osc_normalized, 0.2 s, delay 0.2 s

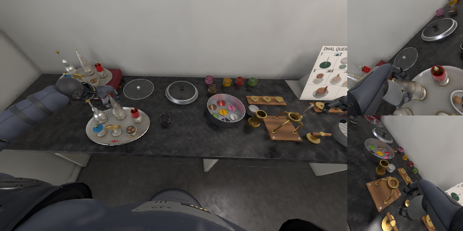R 516 -591 174, 0 0 -100, 82 58 0, 26, tips 15 26 125, 24 68 125, 6 67 126, -10 40 66, -21 39 59. L 506 369 116, 2 -3 -100, -99 11 -2, 29, tips 15 -24 124, 24 -68 126, 6 -68 125, -10 -43 56, -22 -42 51. Base. Head 8 54. Camera 123 10 603, 58 8 -81, 14 -99 0

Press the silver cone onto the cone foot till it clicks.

[0.000, 0.000, 0.000, 0.000, 0.000, 0.000, 0.45, 0.000, 0.000, 0.000, 0.000, 0.000, 0.000, 0.000, 0.000, 0.000, 0.000, 0.000, 0.000, 0.000, 0.000, 0.000, 0.000, 0.001, -0.007, 0.000, 0.000, 0.000, 0.71, 0.000, 0.000, 0.000, 0.000, 0.000, 0.000, 0.000, 0.000, 0.000, 0.000, 0.000, 0.000, 0.000, 0.000, 0.000, 0.000, 0.000, 0.000, 0.000, 0.000]
